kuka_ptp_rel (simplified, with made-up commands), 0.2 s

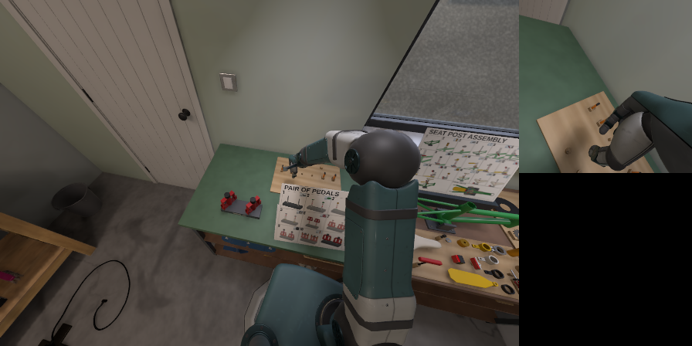R joints -28 36 105 7 -4, 560 280 178, -6 -8 -99, 85 52 -10, 12, tips 15 26 123, 16 62 124, 6 44 73. Torso joints 713. Base. Head 25 52. Camera 8 205 858, 56 26 -79, 42 -91 0

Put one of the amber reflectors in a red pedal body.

PTP_REL {A1 4.29, A2 2.31, A3 -1.67, A4 -1.84, A5 -0.77}
GRIP(0.9)
SET_thumb({thumb_x 0.1, thumb_y 2.3, thumb_z -0.9})
SET_index({index_x -0.2, index_y 0.2, index_z -0.3})
